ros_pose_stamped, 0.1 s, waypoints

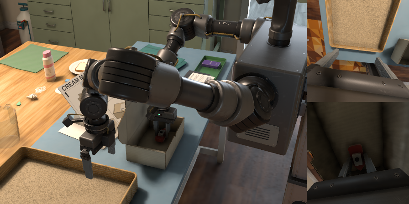R 451 -45 29, -1 0 -100, 99 10 -1, 35. L 438 406 232, 0 0 -100, 0 -100 0, 110. Base. Camera -94 1126 982, 38 -76 -53, -90 -44 -1
right_pose: {position: {x: 0.4512, y: -0.0453, z: 0.0294}, orientation: {x: -0.669, y: -0.743, z: 0.003, w: 0.001}}
right_gripper: {position: 0.0350}
left_pose: {position: {x: 0.4380, y: 0.4063, z: 0.2324}, orientation: {x: 1.000, y: 0.000, z: 0.000, w: 0.000}}
left_gripper: {position: 0.1100}
base: {forward: 0.0000, left: 0.0000, turn_left: 0.000}

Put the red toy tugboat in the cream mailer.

right_pose: {position: {x: 0.4509, y: -0.0453, z: 0.0186}, orientation: {x: -0.670, y: -0.743, z: -0.001, w: 0.002}}
right_gripper: {position: 0.0000}
left_pose: {position: {x: 0.4377, y: 0.4060, z: 0.2325}, orientation: {x: 1.000, y: 0.000, z: 0.000, w: 0.000}}
base: {forward: 0.0007, left: 0.0000, turn_left: 0.000}
